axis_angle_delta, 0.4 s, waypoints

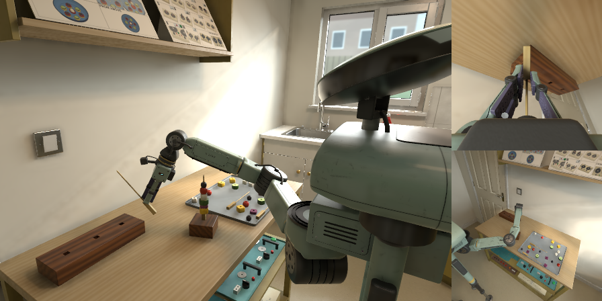R 845 -81 136, 34 30 -89, -65 76 0, 13. Base. Camera 128 550 574, 50 -82 -27, -85 -52 1

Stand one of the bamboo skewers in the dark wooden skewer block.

position: 1.7 14.0 1.4; rotation: 0.34 -0.58 -0.74 26.6; gripper: 0.0
base: 0.0 0.0 0.0
